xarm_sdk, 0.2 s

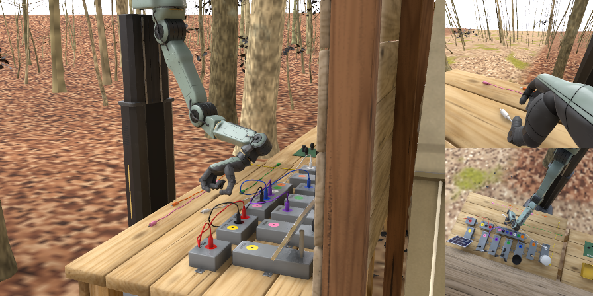R 560 -209 58, 17 -55 -82, -91 -41 8, 19, tips 22 29 129, 23 82 130, 8 52 90, -13 48 80. Base. Camera 1784 -1373 625, -69 69 -23, 71 71 -2
arm.set_servo_cartesian([560.1, -209.0, 58.0, 174.3, -34.6, -62.4])
arm.set_gripper_position(139)
arm.move_thumb(21.9, 29.1, 128.8)
arm.move_index(22.8, 81.7, 130.3)
arm.move_middle(8.3, 52.5, 89.6)
arm.move_ring(-13.3, 48.4, 79.8)
base.move(0.0, 0.0, 0.0)

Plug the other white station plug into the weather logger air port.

arm.set_servo_cartesian([560.9, -210.2, 51.9, 174.2, -35.0, -63.6])
arm.set_gripper_position(130)
arm.move_thumb(21.9, 30.2, 128.3)
arm.move_index(22.8, 82.6, 130.2)
arm.move_middle(7.3, 52.5, 89.6)
arm.move_ring(-14.3, 48.4, 79.7)
base.move(0.1, 0.0, 0.0)
